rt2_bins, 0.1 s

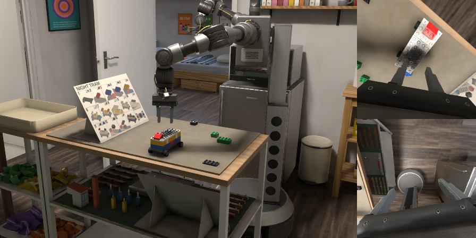R 404 -216 351, 0 0 -100, 0 -100 0, 110. L 402 686 142, 0 0 -100, 100 9 0, 47. Base. Camera -14 2231 637, 21 -93 -29, -97 -22 0

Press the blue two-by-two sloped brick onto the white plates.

0 128 128 128 128 128 128 0 128 123 128 128 128 92 147 128 128 128
